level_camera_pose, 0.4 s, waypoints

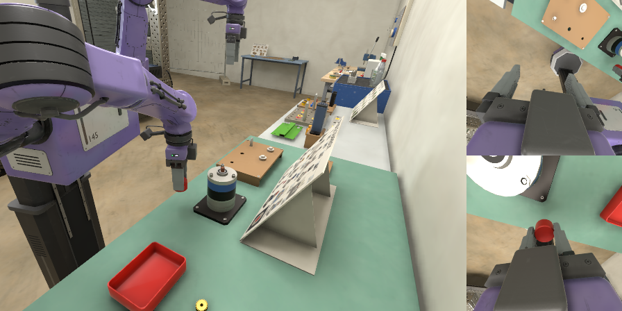R -124 388 569, 0 100 0, 1 0 -100, 38. L 5 104 1008, 0 100 0, -17 0 -99, 94. Base. Camera 488, 3 46 89, 100 -7 0
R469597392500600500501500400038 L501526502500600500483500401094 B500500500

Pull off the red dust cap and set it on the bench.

R465614392500600500504500400028
